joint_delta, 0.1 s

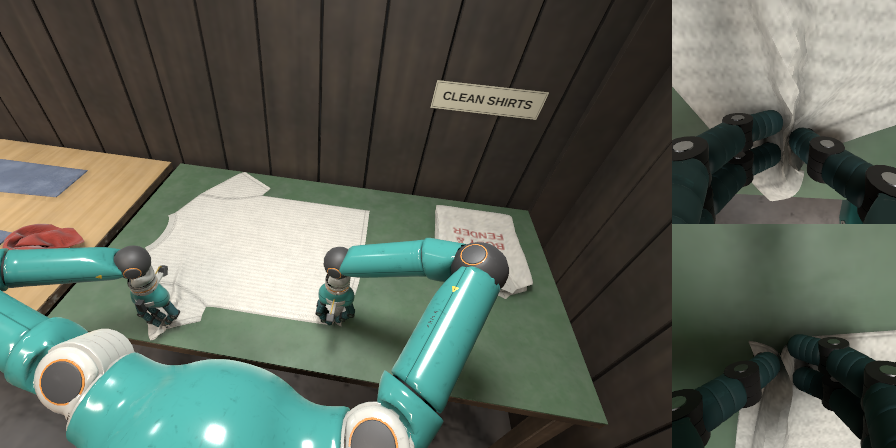R joints 134 58 -110 119 100 -61 -12, 431 -103 818, 0 0 -100, -7 100 0, 6, tips 0 -11 145, 12 11 146, -12 13 146. L joints 160 114 -147 143 -95 74 -31, 315 334 818, 0 1 -100, 7 -100 -1, 4, tips 0 12 146, 12 -9 147, -12 -9 147. Torso joints 374. Base. Camera -69 -177 1652, 71 12 -69, 22 -97 5

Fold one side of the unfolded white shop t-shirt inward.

R497493501496499502503494t500504500i500496500m500496500 L496498496498497495500496t500495500i500506500m500506500
